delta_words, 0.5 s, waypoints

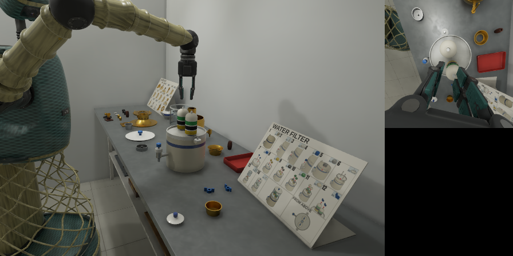R -17 203 1119, 0 100 0, 100 0 -1, 30. Base. Camera 557, 1 31 95, 100 -4 0

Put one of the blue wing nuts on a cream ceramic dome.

R right 47 down 44 near 130 ccw 33
